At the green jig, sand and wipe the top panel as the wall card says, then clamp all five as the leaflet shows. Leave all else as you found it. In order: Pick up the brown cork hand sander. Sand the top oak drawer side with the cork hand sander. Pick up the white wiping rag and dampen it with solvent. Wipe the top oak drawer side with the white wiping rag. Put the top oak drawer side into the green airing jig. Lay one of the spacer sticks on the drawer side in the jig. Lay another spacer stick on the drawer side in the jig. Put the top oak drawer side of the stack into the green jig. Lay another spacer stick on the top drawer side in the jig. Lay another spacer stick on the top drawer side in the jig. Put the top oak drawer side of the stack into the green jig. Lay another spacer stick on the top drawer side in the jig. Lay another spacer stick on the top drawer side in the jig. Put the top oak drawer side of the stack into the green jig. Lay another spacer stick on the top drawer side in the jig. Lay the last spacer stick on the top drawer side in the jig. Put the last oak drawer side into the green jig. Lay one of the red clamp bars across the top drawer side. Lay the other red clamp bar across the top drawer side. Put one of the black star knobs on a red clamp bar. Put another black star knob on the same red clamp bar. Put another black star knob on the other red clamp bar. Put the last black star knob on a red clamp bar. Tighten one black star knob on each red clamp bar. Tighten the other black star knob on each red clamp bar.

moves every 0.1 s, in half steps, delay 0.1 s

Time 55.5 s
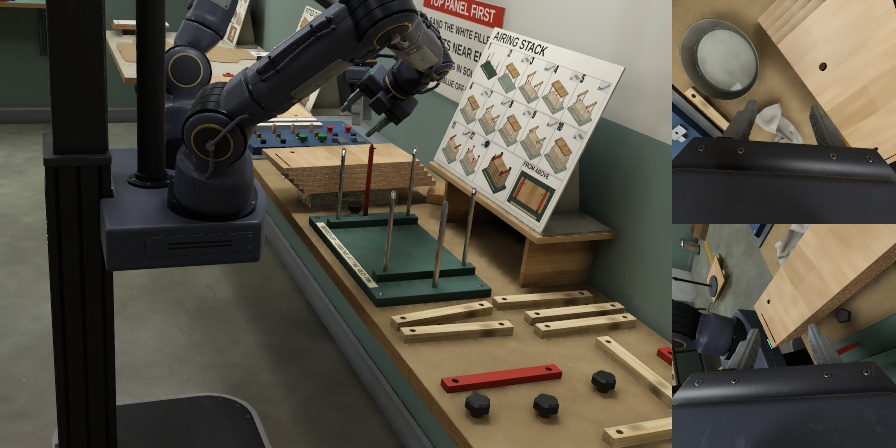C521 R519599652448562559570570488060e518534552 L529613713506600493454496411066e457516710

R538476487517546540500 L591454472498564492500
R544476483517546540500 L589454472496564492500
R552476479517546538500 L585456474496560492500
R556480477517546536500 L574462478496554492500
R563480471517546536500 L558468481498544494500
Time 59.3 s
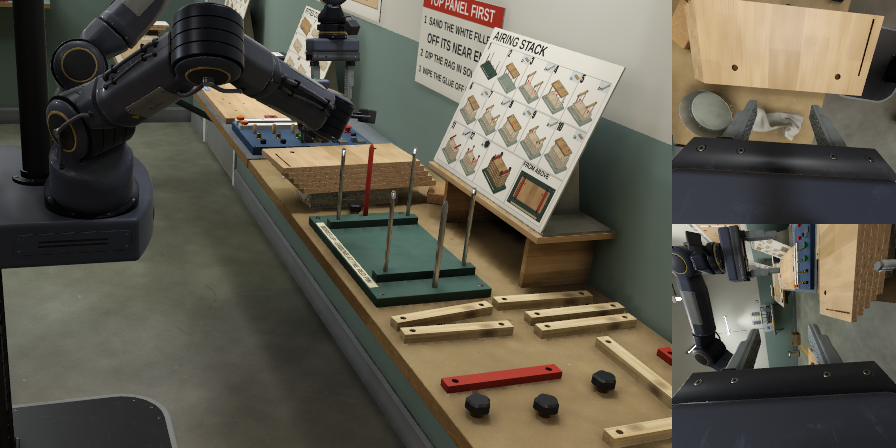C521 R492590634481519596508598483060e460545522 L506599697507599484408500461066e424528703

hold
R498502500 L500502498
R498520500 L506516490504500502500
R498544502 L516534478508500504500
R498570502 L531556465514500506500
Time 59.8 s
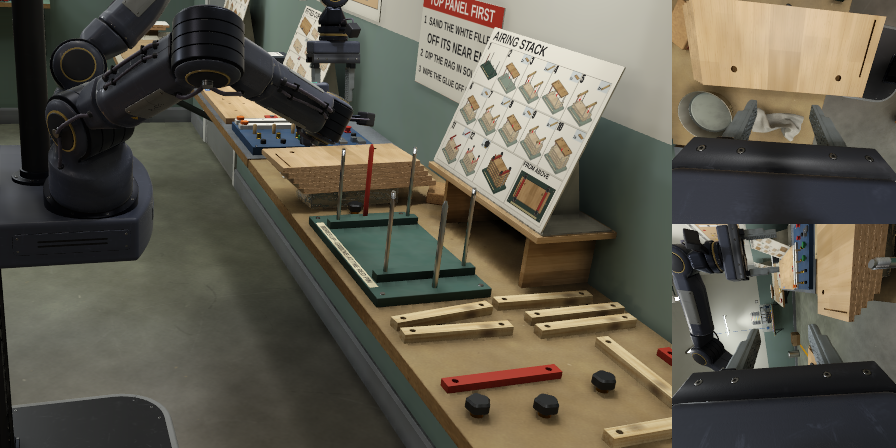C521 R492595635481519597508598483060e462548521 L508603695505599487408500461066e427530701

R498588502 L539570457518500506500
R498596500 L539574455518500506500
R498588500 L531566463514498504500
R496568502 L516556478508498502500
R496550502498498500500 L506550492504500500500
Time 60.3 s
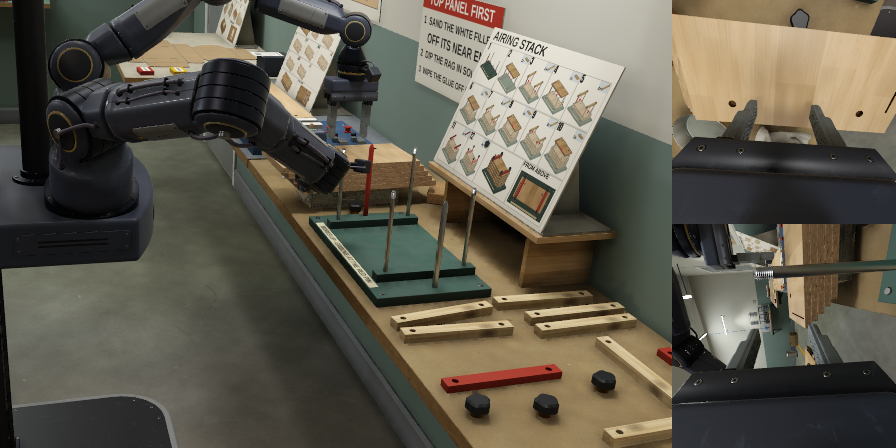C521 R492615635481518597507598483060e469562520 L516619685500600499408500460066e439539692

R498526502 L500538500
L494528500
L478512488
L461506473
L451508463
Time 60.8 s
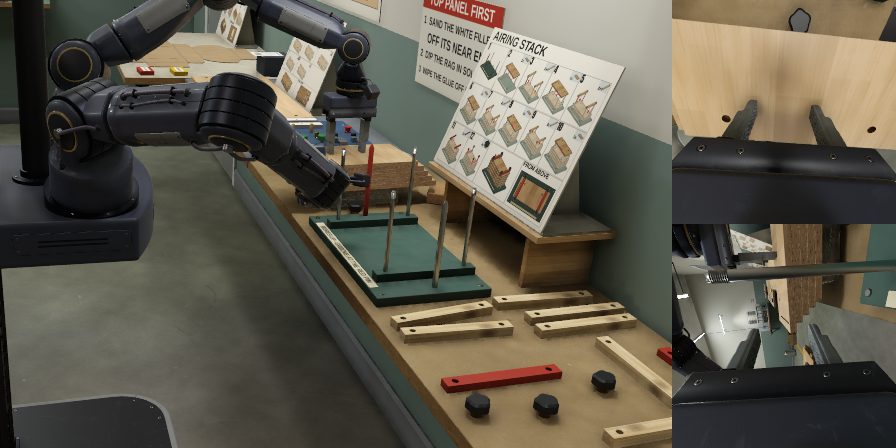C521 R492620635480519596508598482060e471567521 L514626683500600500408500460066e441541691

L447508459
L443508455
L443508457
L443508457
L443508457
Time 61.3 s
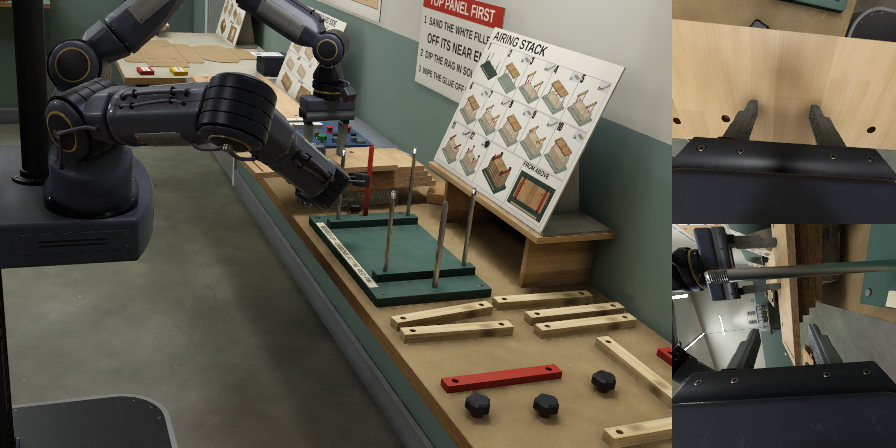C521 R492620635480519596508598482060e471567521 L502626673500600500408500460065e435532689

L449508461
L457504467
L468482479
L480456496498500500500
L480430518494500496500
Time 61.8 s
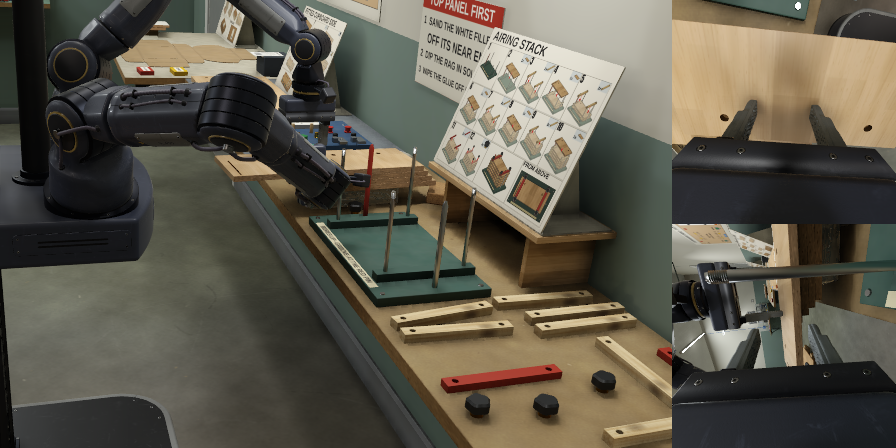C521 R493620635480519596508598482060e471567521 L492622665500600500408500460066e427524687

L467420535488500494500
R496498502 L455418547482500494500
L453420549482500494500
L461434541484500494500
L471454529490500496500
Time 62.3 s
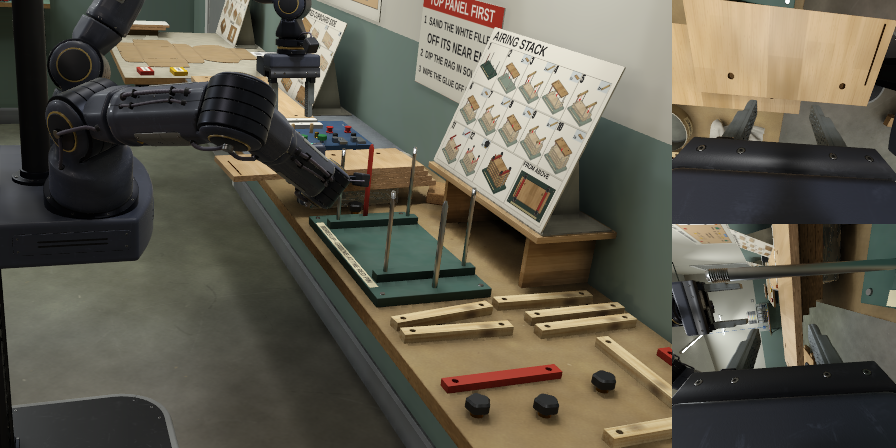C521 R492620635480519596508598482060e471567521 L483602676506599487408500460066e407515698

L484476516494500498500
hold
hold
hold
hold
hold
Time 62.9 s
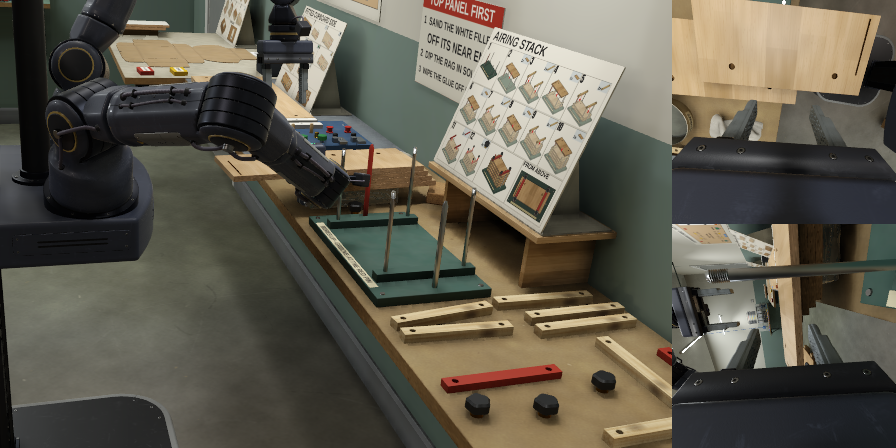C521 R492620635480519596508598482060e471567521 L481599678507599484408500460066e404514699

L496498502
hold
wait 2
R496502524500500500504 L498472500
R493506546 L504442504
R491508554 L532424517
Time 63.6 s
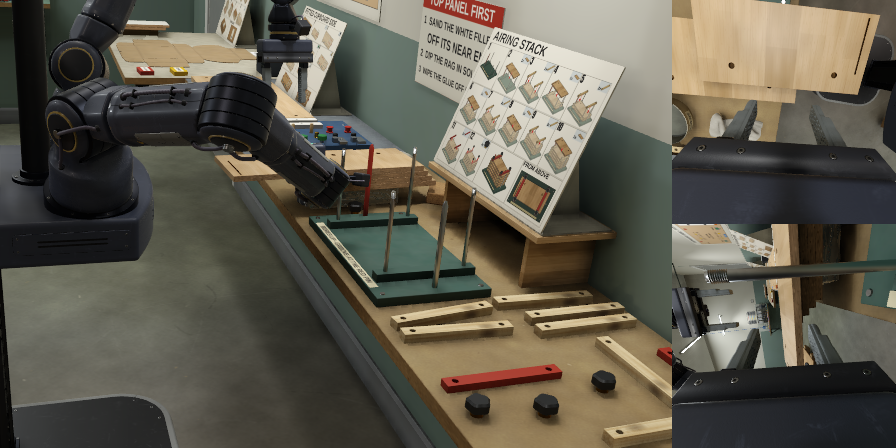C521 R492621636480519596508598482060e472567522 L481597678507599484408500460066e403514699

R493508546 L561426529
R493506540 L589438542502498502500
R491504534500502500460 L601450548
R494502522502500500460 L599462548502498500500
R496500508500500500460 L587468542502498500500
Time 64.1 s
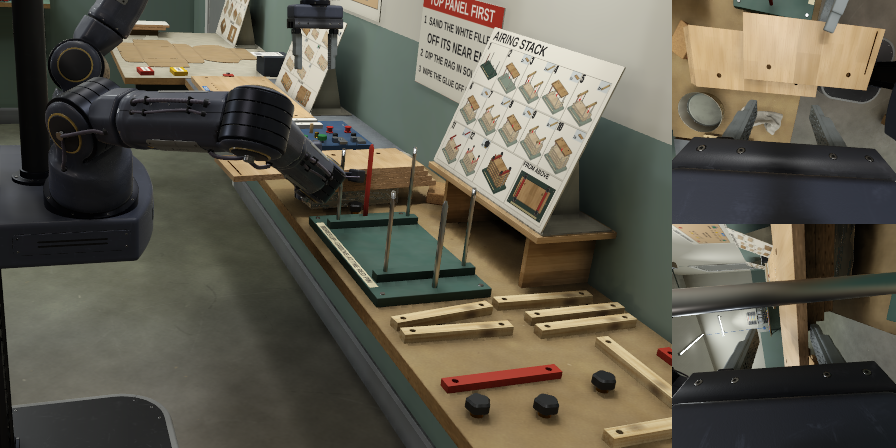C521 R491623648481519596507598482064e478573528 L498580686506599485409500459066e416520697

L575470536
R496498500500500500460 L561476529
R498498500502500500464 L538486521
L516496510
hold
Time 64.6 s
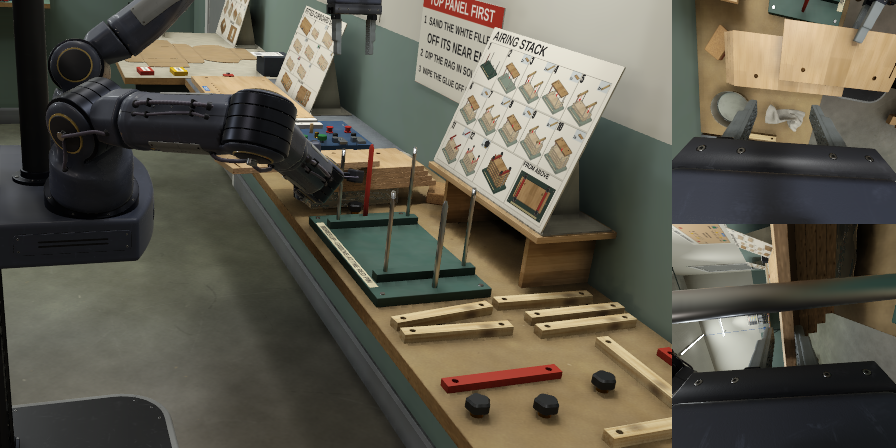C521 R490623649481518596507598483025e478574529 L517573694506599486409499459066e438537692

hold
hold
hold
R498502500496500498500
hold
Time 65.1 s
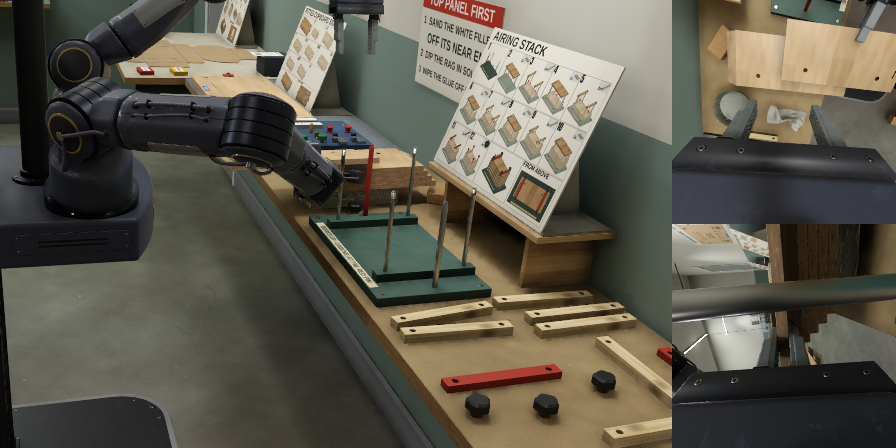C521 R490623649481516597507599485012e478575528 L517573695506599486409500459066e438537692

hold
R498476500 L482498494
R496448498 L466498489500498500500
R484416498 L458496487
R478402500500502500500 L464498489
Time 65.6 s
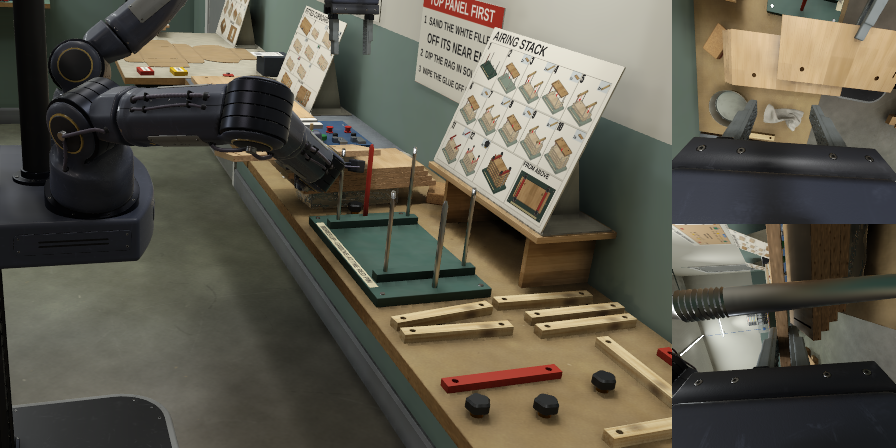C521 R490614649481520596508598481012e476565528 L512573693506599486409500458066e431530694

R492416520494514502500 L480500494
R509444540486530504500
R521470552482538504500
R527484549482542502500
R533488541484544500500 L496498500
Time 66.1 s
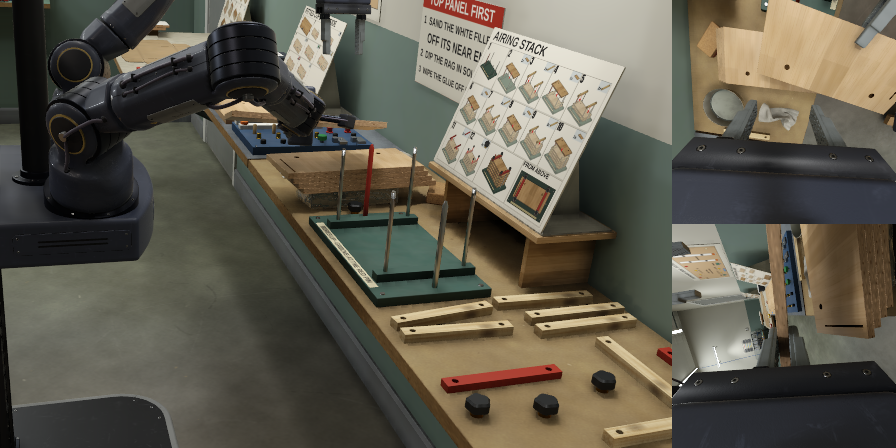C521 R492601657502531595500595469012e472551531 L510573692506599486409500458066e429528695

R537486531486546500500
R540484523490546500500
R540484517494548498500
R542480509496550496500
R542478503498548494500
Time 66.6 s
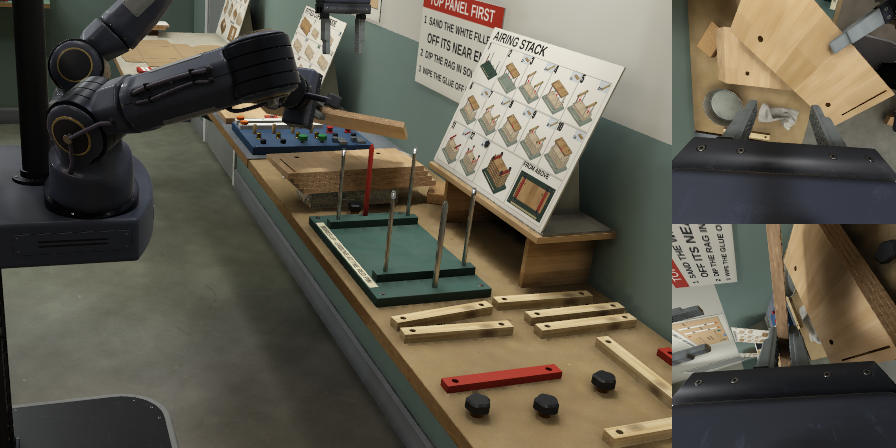C521 R502598664542542581484591461012e478554539 L510573692506599486409500458066e428528695

R542476499502548494500
R542474495504548492500
R540474493504548492500e519504558
R536474489504548490500
R530478487506548490500
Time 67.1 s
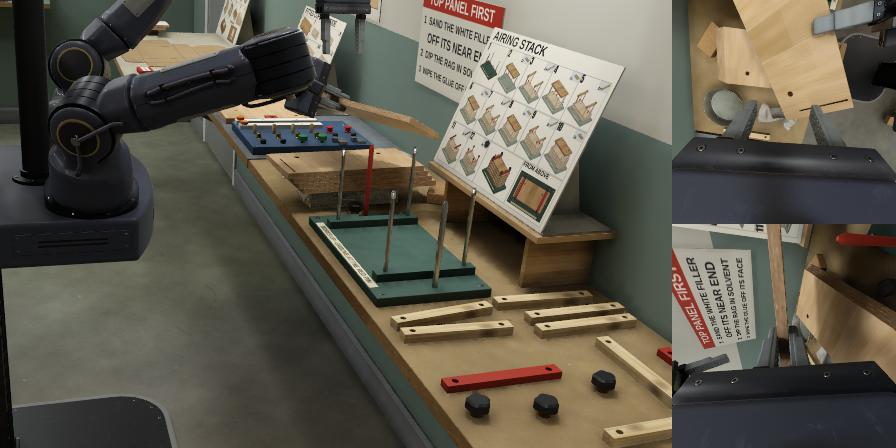C521 R514592662577538551473592473012e484555557 L510573692506599486409500458066e428528695

R526482485506548490500
R520486484506548488500e510508574
R512492484506544488500
R506494486504536490500
R504494490502526492500
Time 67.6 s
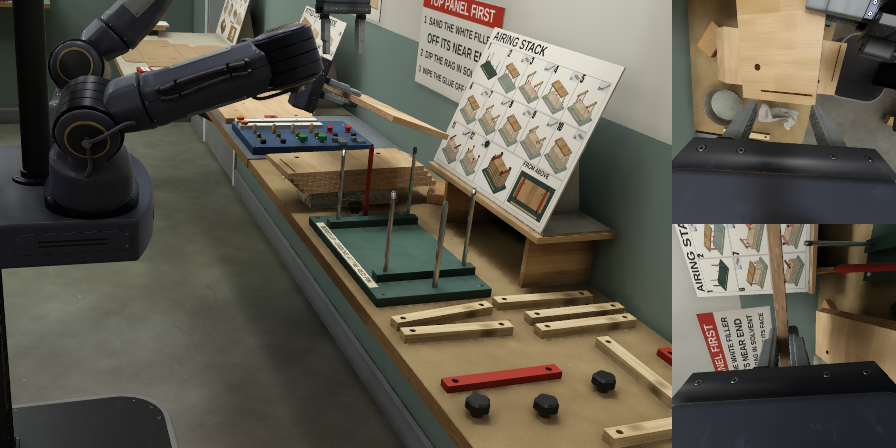C521 R519589658594530517472595489012e485556575 L510573692506599486409500458066e428528695

R500496494502514494500
hold
hold
hold
R498498500500500496500
hold
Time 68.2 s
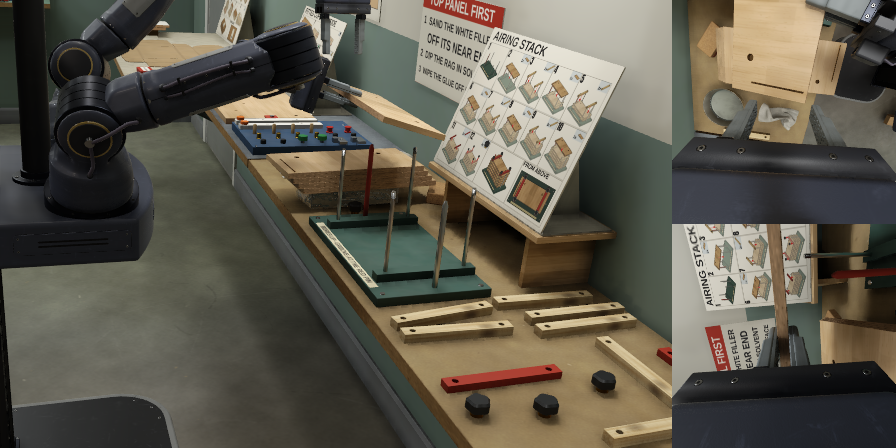C521 R519589657595528511473596491012e485556578 L510573692506599486409500458066e428528695

L498498498
R498496498
hold
L496498498
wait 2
B499493500
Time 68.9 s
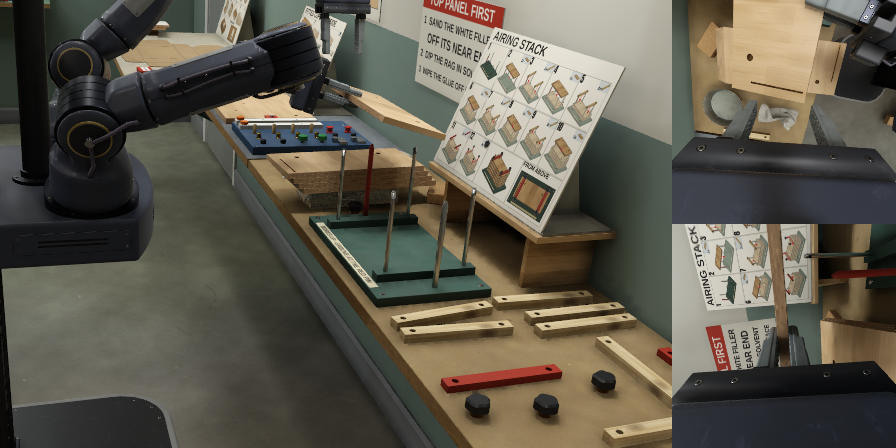C521 R519590657596527511474596491012e485556578 L509573692506599486409500458066e428528695

B497482500
B495468500
B494457499
B493447499
B492439500
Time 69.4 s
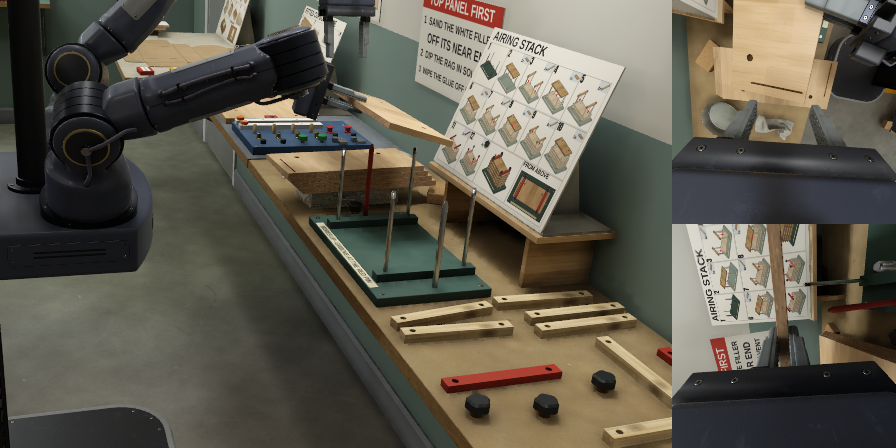C521 R522589643596527511474596491012e487556566 L512573677506599486409500458066e430528683

B491436500
B491436500
B491437499
B492442499
B493450500
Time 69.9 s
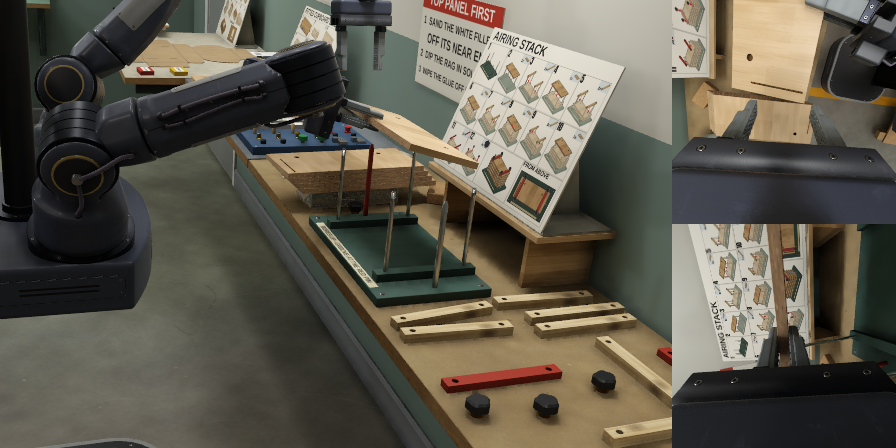C521 R529590606596527511474596491012e495556528 L519573641506599486409500458066e438528645

B495460500
B496472500
B498485499
hold
hold
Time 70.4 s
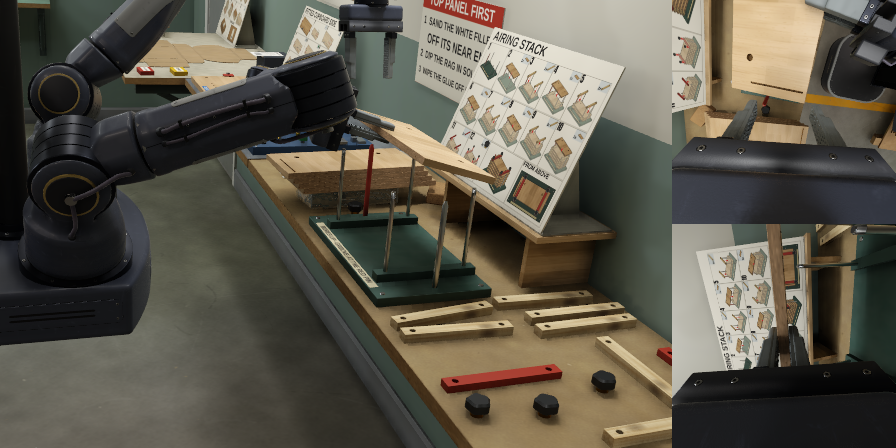C521 R531589594596527511474596491012e497556515 L522573628506599486409500458066e440528632

hold
hold
hold
hold
hold
R492504522500502498500
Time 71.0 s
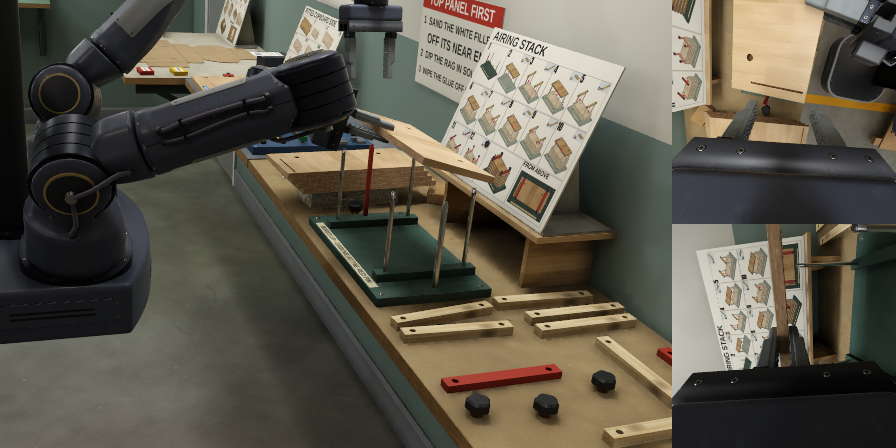C521 R531590594596527511474596491012e497556515 L522573629506599486409500458066e440528632

R485514542500504496500
R483526546498504496500
R487532532
R494534516
R498534504
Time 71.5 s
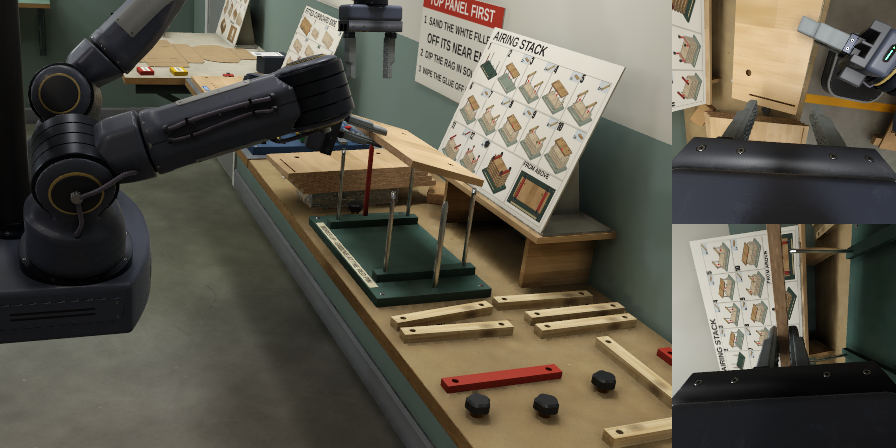C521 R529595602596526508475596491012e497560526 L522573629506599486409500458066e440528632

R498536498
R498536498
R500538498
R500540500e506530508
R500544500e506536510
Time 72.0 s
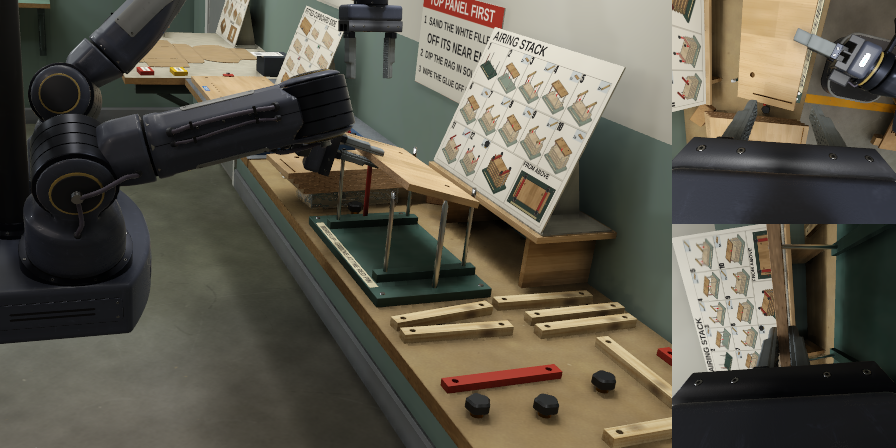C521 R529606603596526508475596491012e498567529 L522573629506599486409500458066e440528632

R498548500502502496500
R498556498502502492500
R496562498502500490500
R496568498504498488500
R496568500504500488500
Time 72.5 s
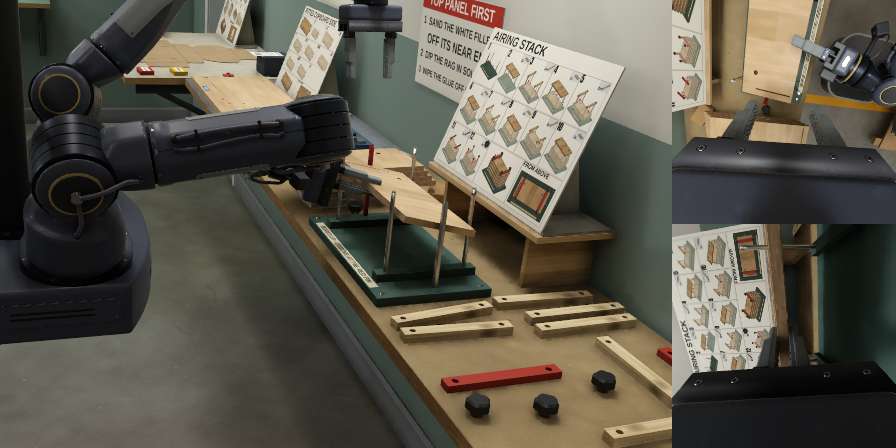C521 R529621603597521508479598493012e499578533 L522573629506599486409500458066e440528632

R498564500502500490500
R498558500502500492500
R498540498502500494500
R496526496
R498512498
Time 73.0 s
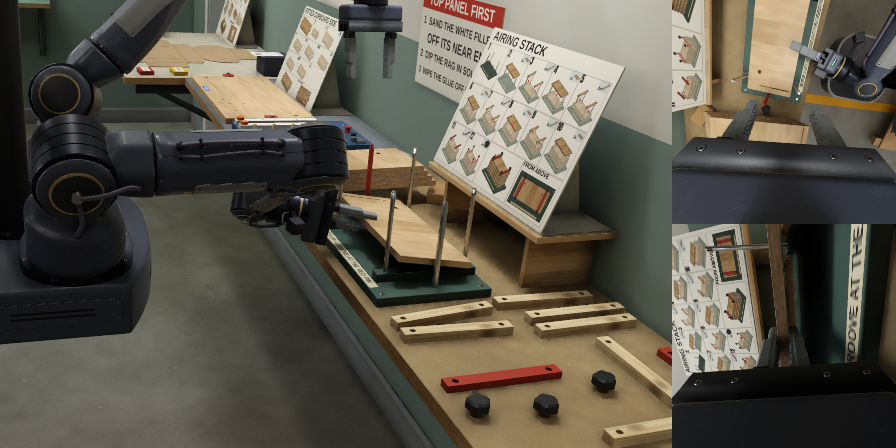C521 R529636603598515509485599495012e498586537 L522573629506599486409500458066e440528632

hold
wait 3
R498498498
R498498496
hold
hold
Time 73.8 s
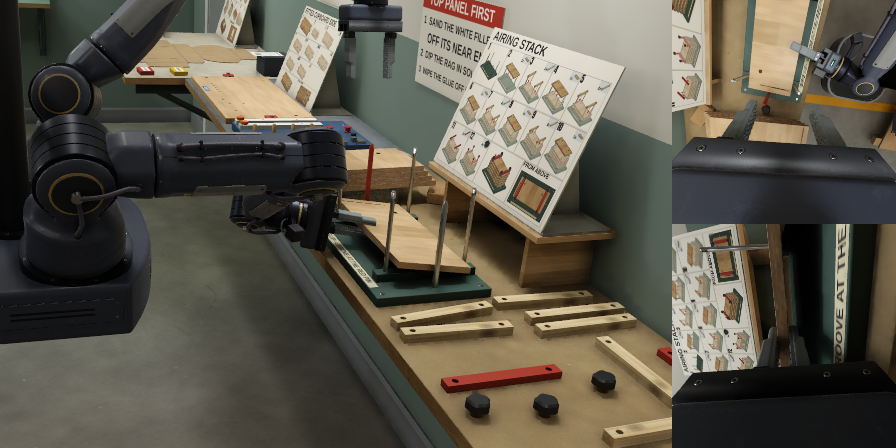C521 R529638603599515509486599495012e498588537 L522573629506599486409500458066e440528632

hold
R500498498500500500540
R500498498500500500540
R500498498500500500540
R498498498500502500540
R498498498500502500536
R498498500500500500500
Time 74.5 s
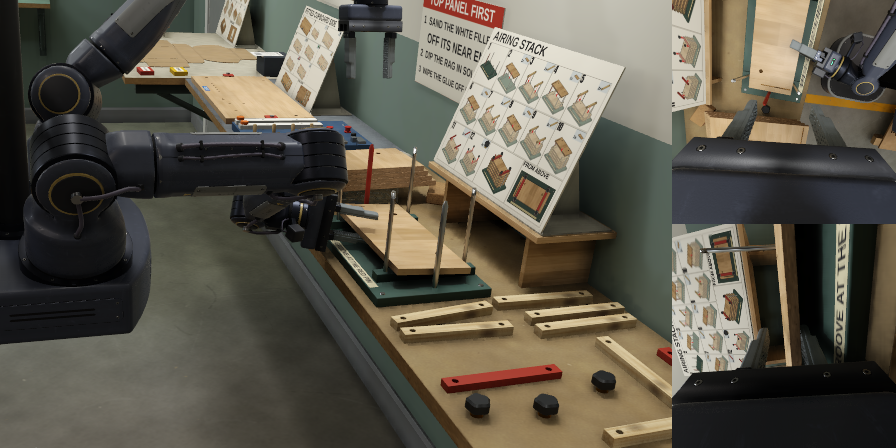C521 R529638603599515508486599495045e498588537 L522573629506599486409500458066e440528632

hold
hold
hold
hold
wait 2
R476496496 L478506512500488502500
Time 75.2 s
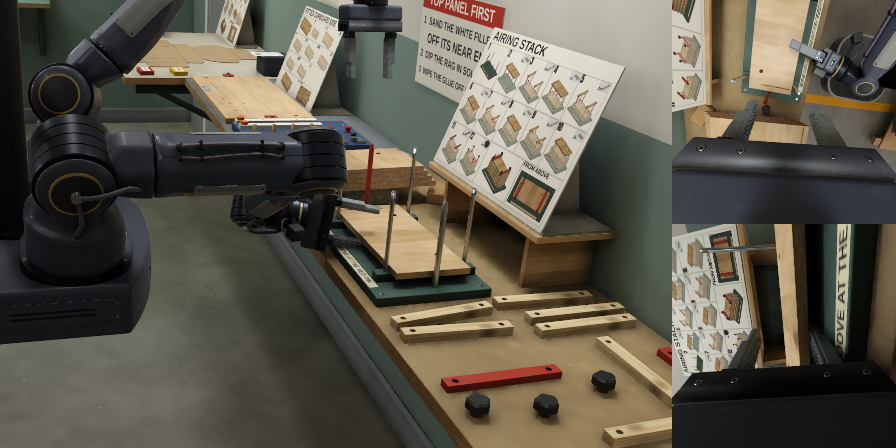C521 R529637603599515509486599495059e498588537 L522573629506599486409500458066e440528632

R452492493 L455514527502474502500
R434488493500492500500 L429522547502460504500
R434480489500486500500e504494492 L413528556502450504500
R450448475500474500500e513458456 L405532564504442506500
R473414461502466500500e518416418 L403532564504442506500
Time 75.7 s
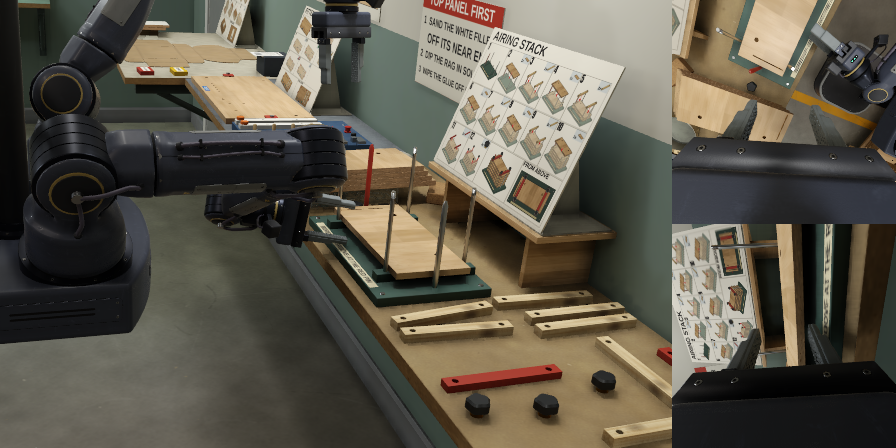C521 R515632600597515519486599493059e499584535 L504580641507599490431498428066e422517638

R489390452502462500500e512386384 L401532566502440508500
R495382452500460498500e495376364 L401534566502440508500
R499382460498460498500e473372355 L403532566504442506500
R501392474496458498500e451380359 L401532564504442506500
R508422512492456496500 L399534566502440508500
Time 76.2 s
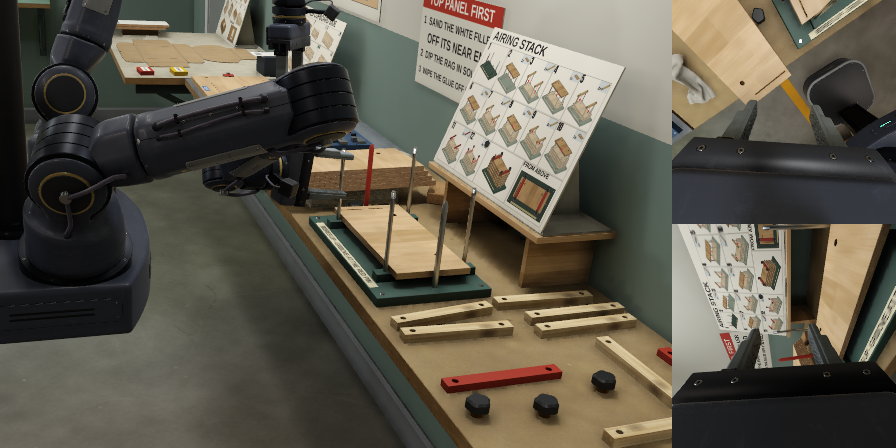C521 R514606590586515549489599489059e498559508 L481588657506600496473497404066e406512639

R517456550486456494500 L401534564502442508500
R525476567480456494500 L405534566504444506500
R523486560478458492491 L415528556504450506500
R523492548474458491500 L429522545502458506500
R523498534472462491500 L453514529502472504500
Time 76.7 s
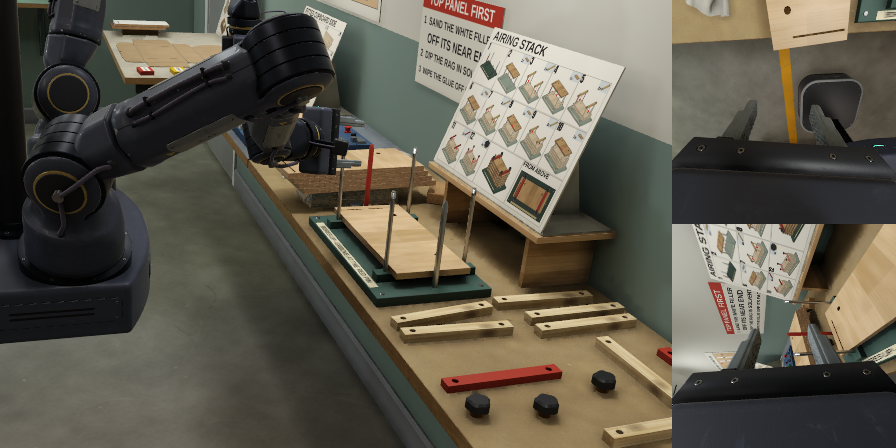C521 R519597603563521575502596472059e489543493 L457597673501600499523499403066e393509638

R524500520470464491500 L474508515502486502500
R524504508466466491500
R524508492464468493500
R524510480462470495500
R527514467460472495500
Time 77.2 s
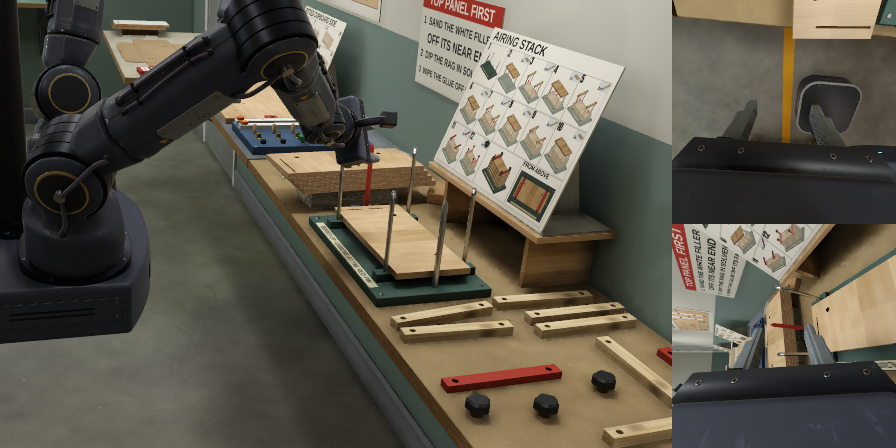C521 R526599605538544581522581446050e482533493 L452598676500600500532500405066e391509638

R527514457460474495500
R527516445460478497500
R527516431456480499500
R530512419454482499500
R528510409454482501500
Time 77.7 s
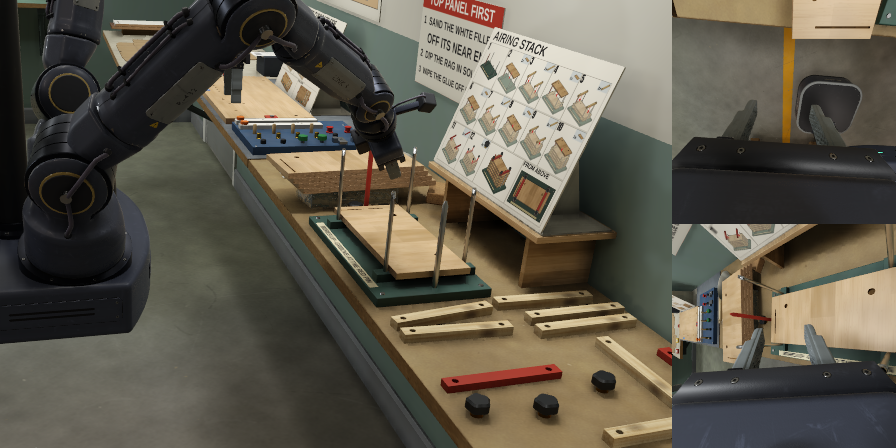C521 R533602592525569568536559428050e476527495 L453598676500600500531500405066e391509638

R526510399454484505500
R524506392454486507500
R520500386454490509500
R516496378454492509500
R513490372454492513500
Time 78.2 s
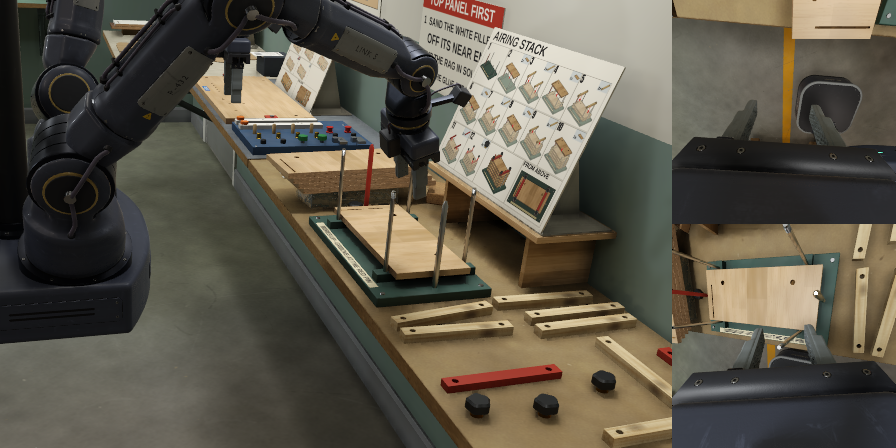C521 R540604564514592538544528415050e473523497 L453598676500600500531500405066e391509638

R509488370454494515500
R506500382458496517500
R508520398462498515500
R517560448474498511500
R524592498
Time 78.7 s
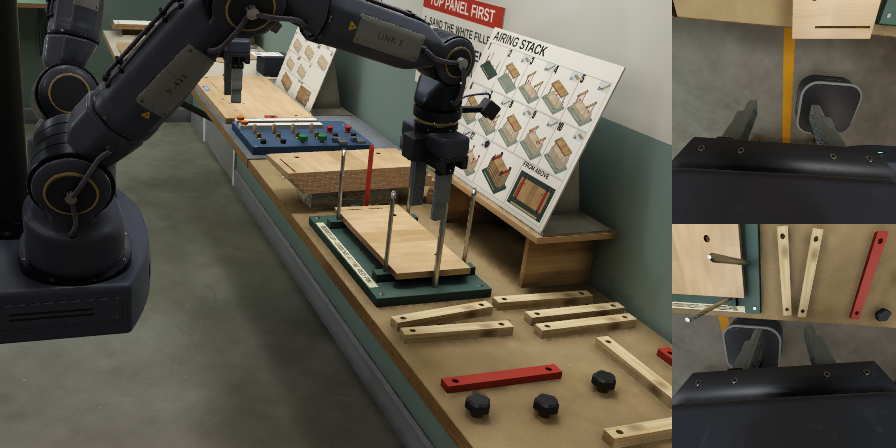C521 R544607534500600501546501411050e476526500 L452598676500600500531500405066e391509638

R522590522
R514564518
R506532510
hold
hold
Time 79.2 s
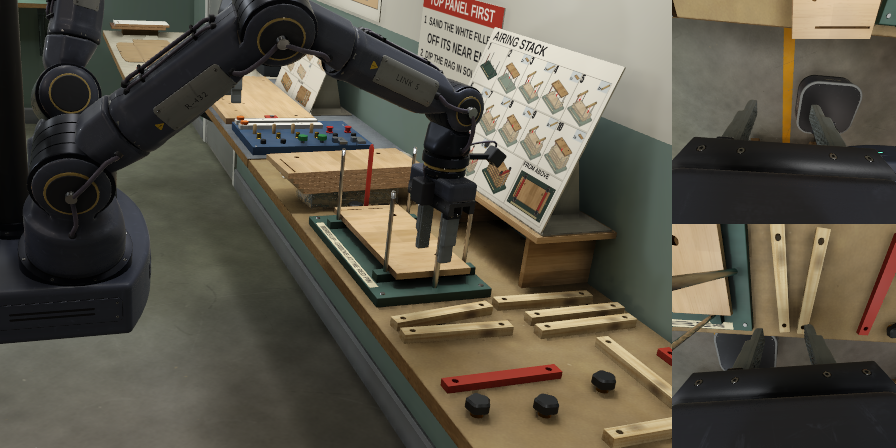C521 R547622538500600500546500411050e483533504 L453598676500600500531500405066e391509638

hold
R498520500500502498483
R498546500
R496572500500502500500
R496584500
R496584500502502500500e528540501
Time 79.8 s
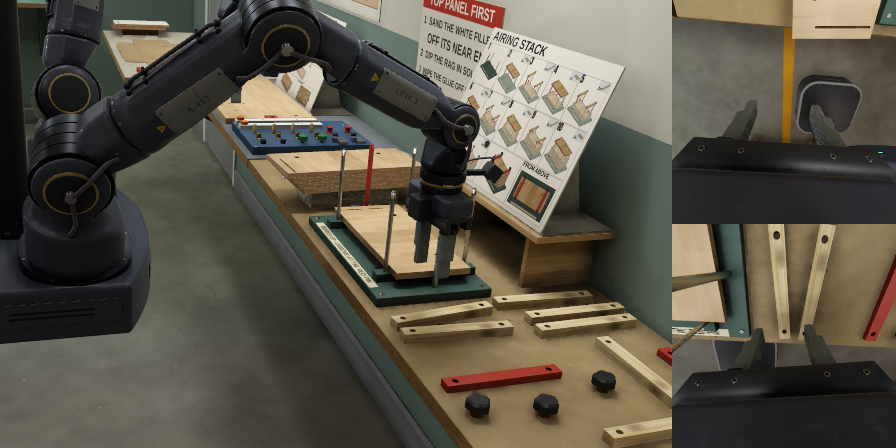C521 R547630538500600500545500411047e486536505 L453598676500600500531500405066e391509638

R498572500
R498554500500502498500
R498540500
R498528500
R498520498500500500467
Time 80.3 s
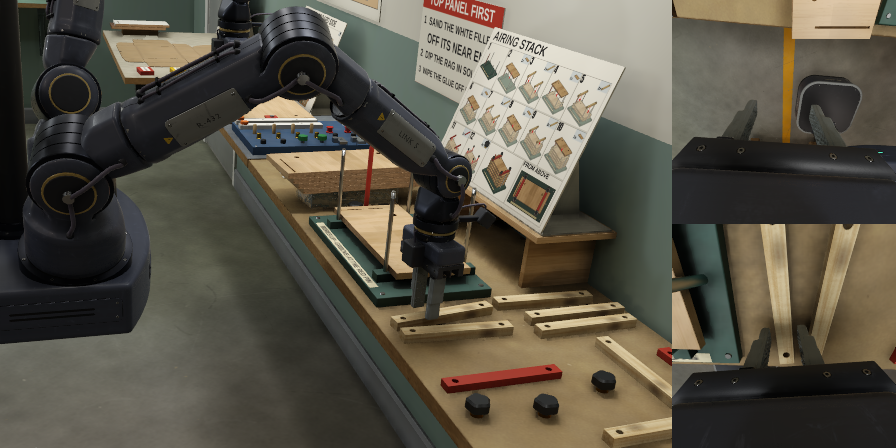C521 R547649538500600500544500410033e492544506 L453598676500600500531500405066e391509638

R498512498
hold
hold
hold
hold
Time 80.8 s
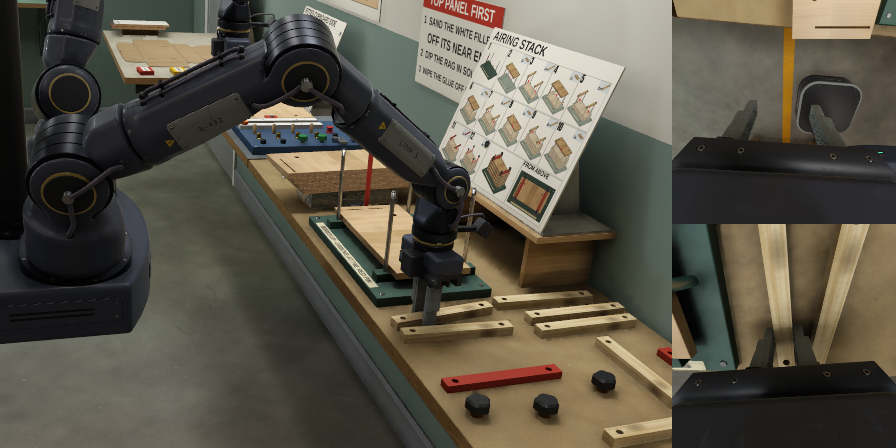C521 R547651538500600500544500410022e492545507 L453598676500600500531500405066e391509638

hold
hold
R498470500
R496440502
R488408510502502498500
R478390518502504498500
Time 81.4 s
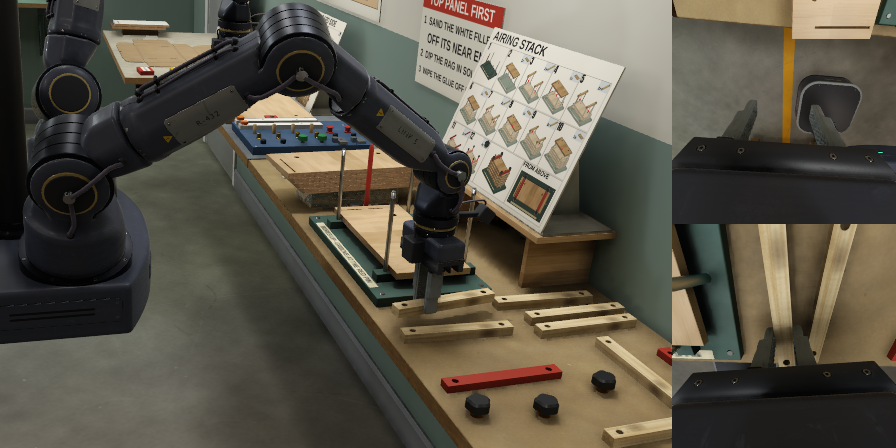C521 R546643539500600500544500410021e490542506 L453598676500600500531500405066e391509638

R467380525502506496500
R459378529502506496500
R457378531500506498500
R457380533500506498500
R451388539502508496500
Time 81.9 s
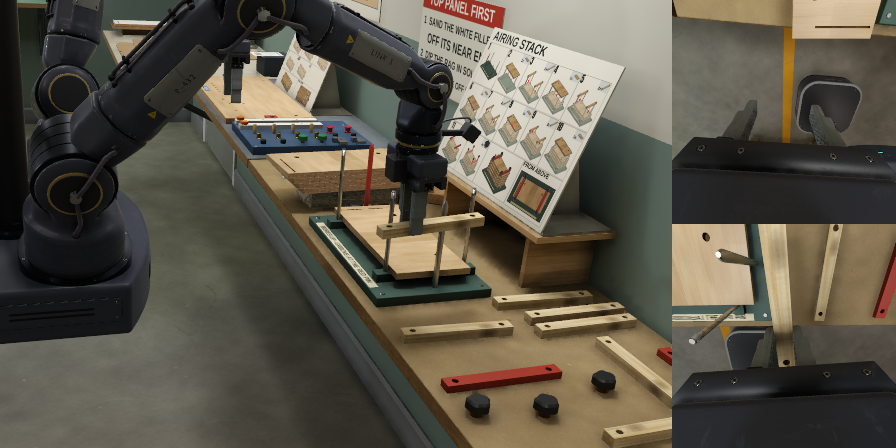C521 R538612546504600501539500408021e476525505 L453598676500600500531500405066e391509638

R441404545502508496500
R425436558502508496500
R417474564502506496500
R429498555502506498500
R449502539e490494504
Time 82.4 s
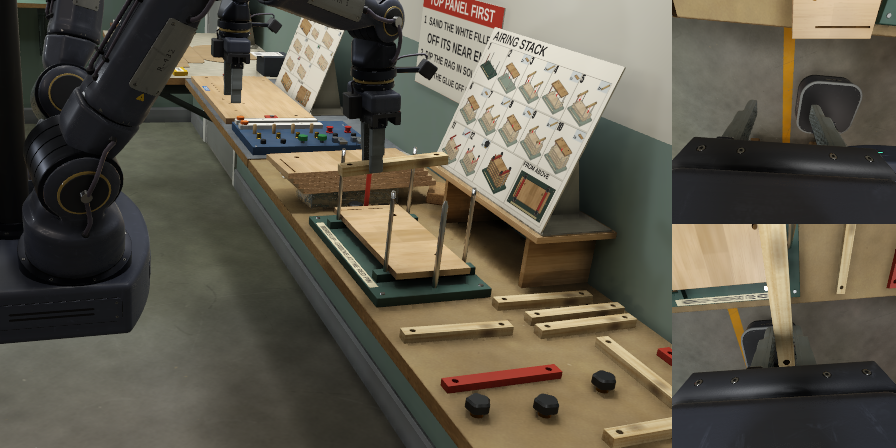C521 R520595560508600503533500406021e462515505 L452598676500600500531500405066e391509638

R474502519
hold
R498500498500500498500
hold
hold
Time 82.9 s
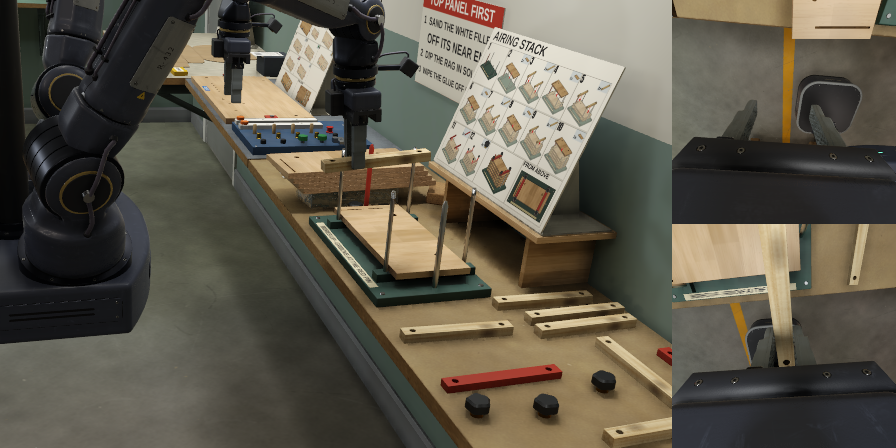C521 R515596564508600503532500405021e461514506 L453598676500600500531500405066e391509638

L498498498
B505506500
B513516501
B523528501
B531538501
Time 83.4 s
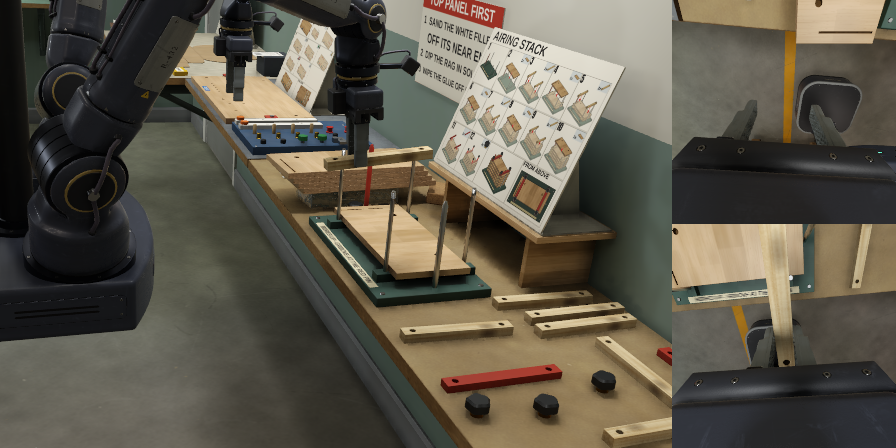C521 R517596568509600503532500405021e462514509 L454598680500600500532501405066e392509641

B536544501
B538547502
B537546502
B534542502
B529535502
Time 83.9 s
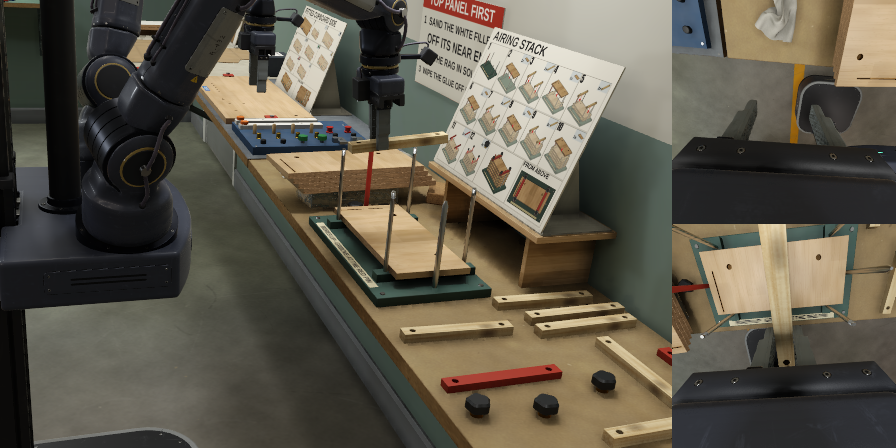C521 R529596600509600503532500405021e474514542 L465598712500600500532500405066e403509673

B521525501
B511514500
hold
hold
hold
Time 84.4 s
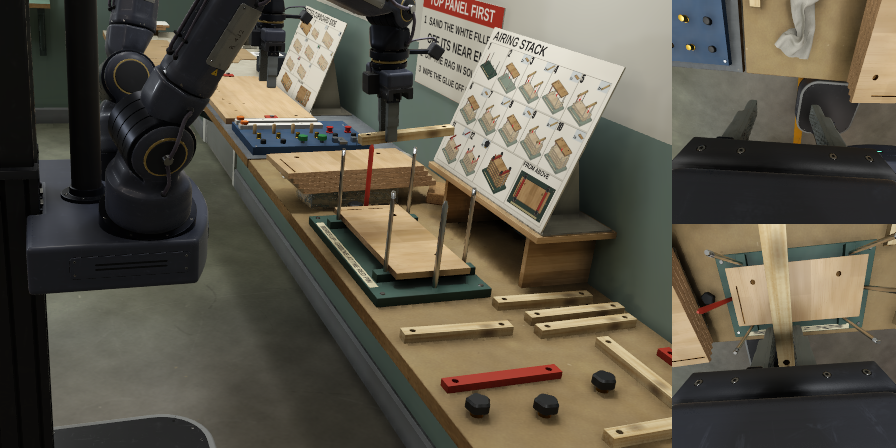C521 R531596608509600503533500405021e477514550 L467598720500600500532500405066e406509681

hold
hold
hold
hold
R488504522500500502500
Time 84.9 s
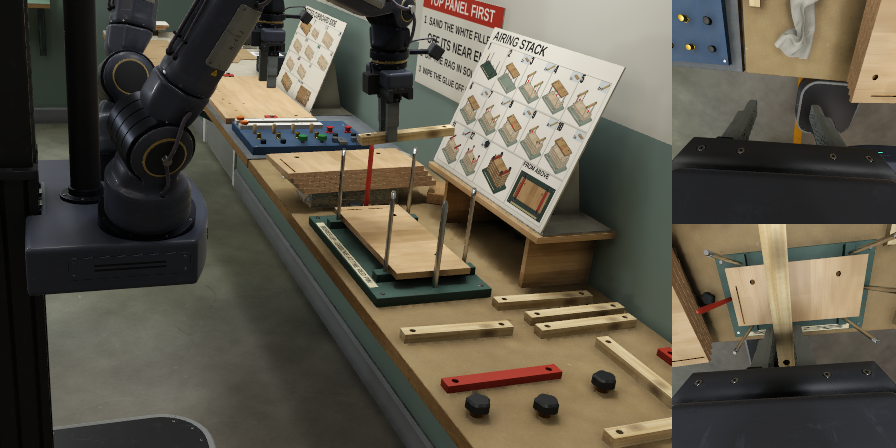C521 R531596609509600503533500405021e477514550 L468598720500600500532500405066e406509682

R475508548498500506500
R462512575496500508500
R456516587498500510500
R460524575498500508500
R473530549500500506500
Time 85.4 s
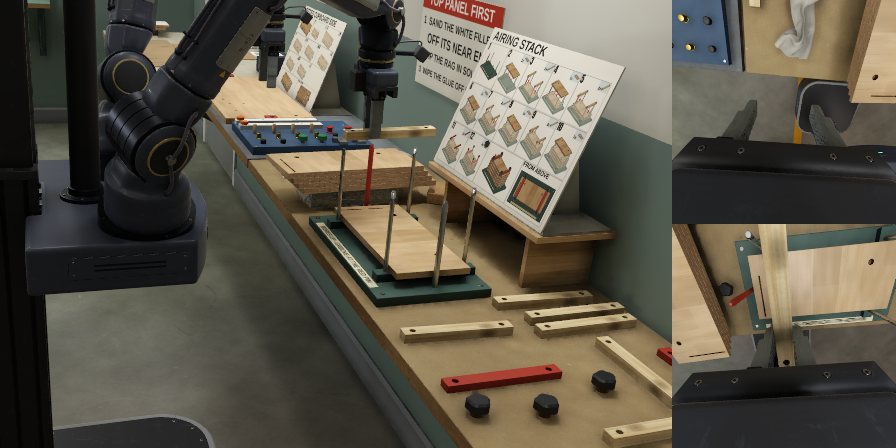C521 R523600626502600500533499405021e482517563 L468598720500600500532500405066e406509681

R486530522
R496526506
R498522498
R498520498500500500500
R500512498
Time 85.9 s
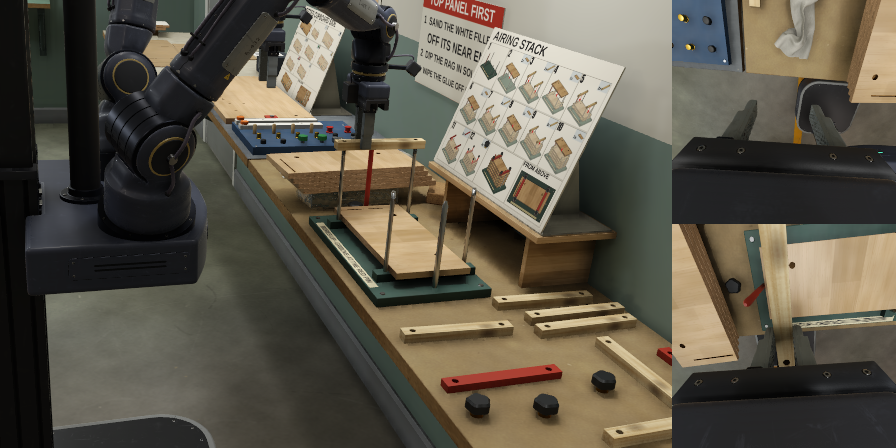C521 R521607629500600500533500405021e484519566 L468598720500600500532500405066e406509681

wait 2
R498498498
R498502498
R498524498
R498548498
R498566498
